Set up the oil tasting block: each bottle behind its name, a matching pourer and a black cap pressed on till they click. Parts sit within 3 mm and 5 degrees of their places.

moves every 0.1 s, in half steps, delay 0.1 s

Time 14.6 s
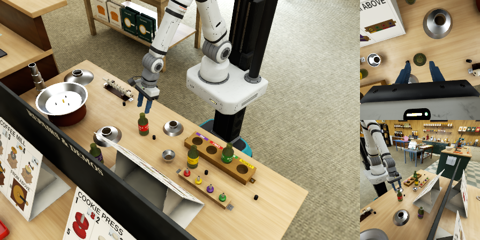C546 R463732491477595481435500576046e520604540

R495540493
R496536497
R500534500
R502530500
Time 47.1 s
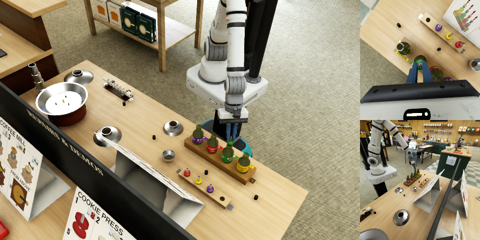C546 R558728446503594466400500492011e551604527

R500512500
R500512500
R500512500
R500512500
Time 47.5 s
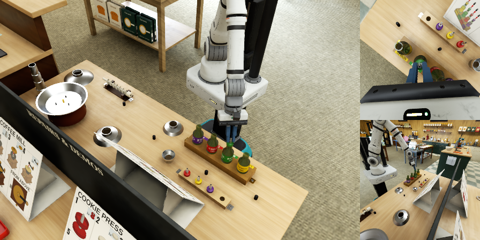C546 R558731446503594466400501492011e552604525

R500512500
R500516500
R500522502
R500526502
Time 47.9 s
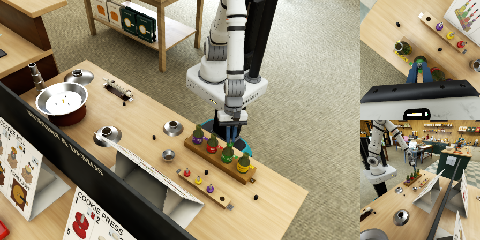C546 R558731446503594465400500492011e552605524

R500530502
R500502498500500500500
R500500500502500500500
hold
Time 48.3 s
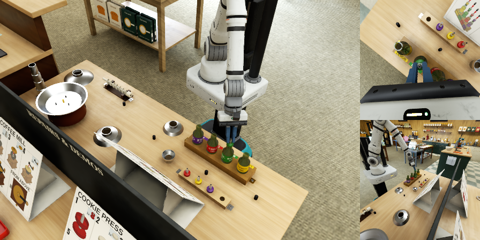C546 R558732446503593464400500492011e552605524

hold
hold
hold
R500500500502500500510
R500500502502500500509
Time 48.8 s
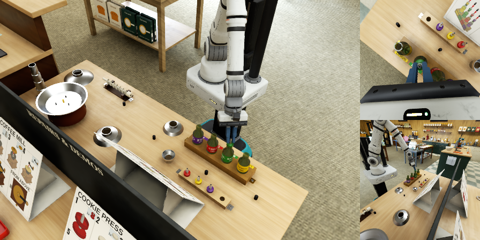C546 R558732446503593465400500492011e552605524

hold
hold
R500498500500500500510
R500482500
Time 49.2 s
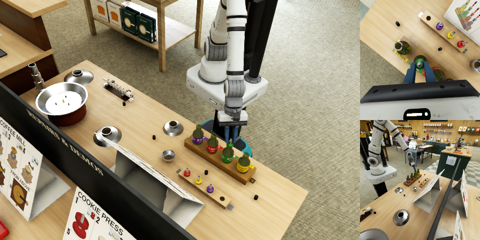C546 R558732446503594465400500492020e552605524

R500458500
R493440493
R480440483500504500500
R461464466502510500500
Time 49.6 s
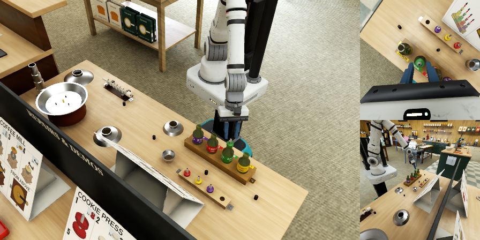C546 R558723445503594465400500492030e551603529

R441498447502514500500
R427530437502516500500
R421552432502516500500
R423564434500516502500
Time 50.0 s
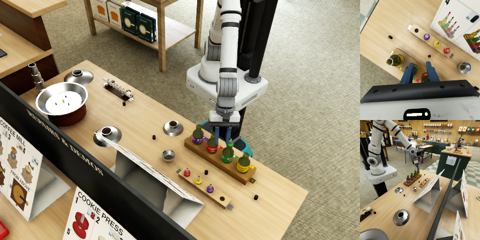C546 R545724435500594467400501502030e548605524

R427572437500516502500
R434578444500514502500
R441584449500510500500
R457580463500508500500
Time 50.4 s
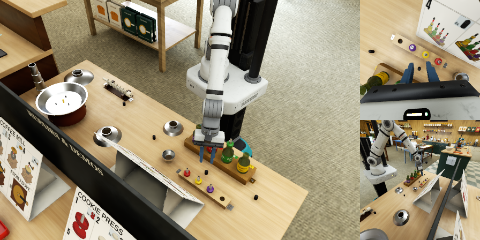C546 R531738422496594467401500512030e542615507

R473566478
R489540492
hold
hold
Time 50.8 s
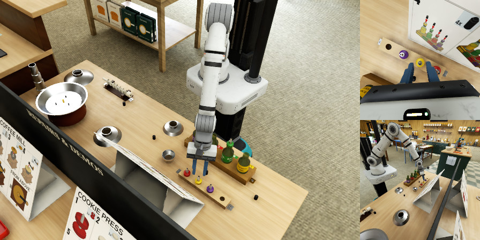C546 R526750418495595468401500515030e538624496

R500500500
R500500500
R500504500
R502514500498502500500
R504526501
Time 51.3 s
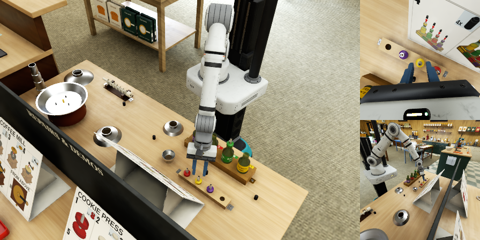C546 R526750418495594468401500515030e538624496

R502534500
R502534500
R500530500498500502500
R500526502
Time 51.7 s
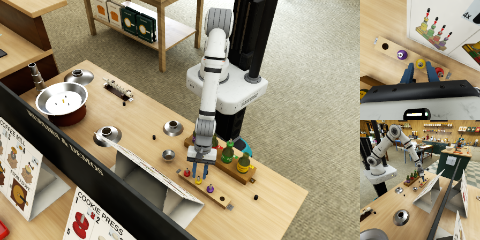C546 R527756418495594467401500515030e537627493

R500514502
hold
hold
R500500500500500500470
hold
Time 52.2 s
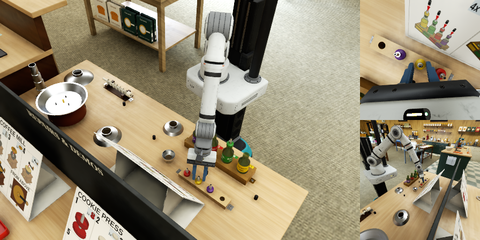C546 R527760418494594466401500515030e537629491

hold
hold
hold
hold
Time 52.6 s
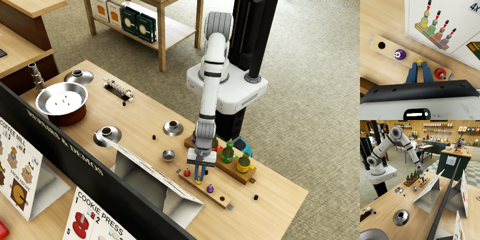C546 R527760418494594466401500515012e537629491

R500494500
R500474500
R504448501
R519422505500496500500
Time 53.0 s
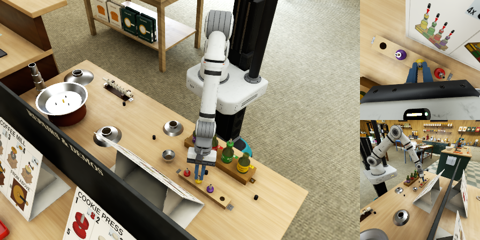C546 R527757418494594466401500515012e537628492

R539410510500492498500
R562410517500488498500
R579420526502484500500
R593430530502482500500
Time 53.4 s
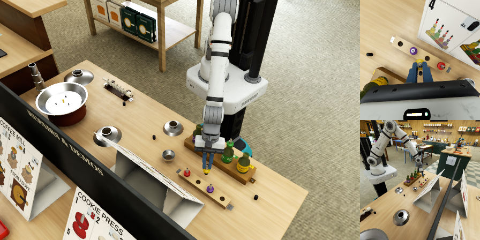C546 R536740421497594466400500509012e542618502

R601438531500480500500
R603444531500478498500
R604452532500478498500
R605462530500478498500
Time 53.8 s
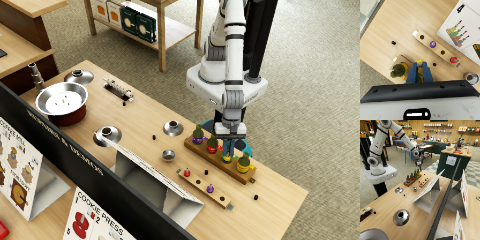C546 R556727427501594466400500495012e550610514

R597474529500478498500
R573494523502482500500
R544510515502490500500
R521514507500496498500
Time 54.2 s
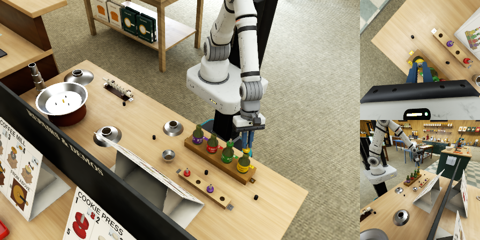C546 R573723433506594467402500482012e556607520

hold
hold
hold
hold
R498502500500500502500
